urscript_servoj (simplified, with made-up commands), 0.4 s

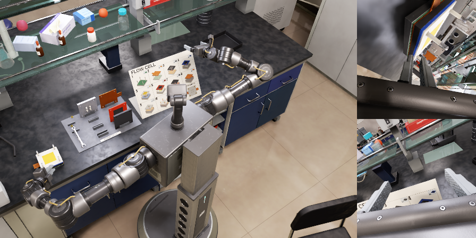R joints 61 113 -19 139 -61 -16 -28, 404 -540 367, 93 -22 -29, -28 -94 -18, 110. L joints 72 86 -92 88 -18 50 -12, 503 490 57, 47 -79 -39, 47 -14 87, 14. Torso joints 648. Base. Camera -672 852 1710, 42 -50 -76, -74 -67 3
right: servoj([1.0609, 1.9764, -0.3372, 2.4325, -1.0697, -0.2781, -0.4923])
right: rq_move(0)
left: servoj([1.2570, 1.5016, -1.6052, 1.5412, -0.3182, 0.8751, -0.2104])
left: rq_move(222)
set_torso([0.648])
set_base([0.000, 0.000, 0.0000])

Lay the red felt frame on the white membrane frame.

right: servoj([1.0598, 1.9742, -0.3385, 2.4303, -1.0696, -0.2795, -0.4945])
left: servoj([1.3457, 1.5128, -1.5260, 1.6535, -0.5198, 0.7958, -0.1554])
left: rq_move(183)
set_base([0.000, 0.000, 0.0002])
